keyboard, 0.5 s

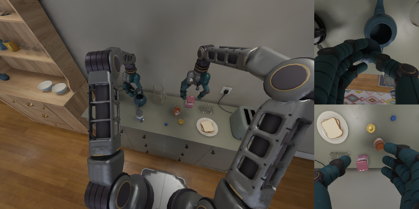R 276 703 646, 0 100 0, -97 0 23, 84, tips 0 -57 231, 37 55 234, 0 55 234, -37 55 234. L -233 841 825, -8 100 3, 97 9 -22, 15, tips 0 22 231, 37 -9 233, 0 -21 235, -37 -9 233. Camera 1928, 0 79 62, 100 0 0

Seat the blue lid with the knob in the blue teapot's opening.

R> a1 x1 L> d37 f30 w19 x14
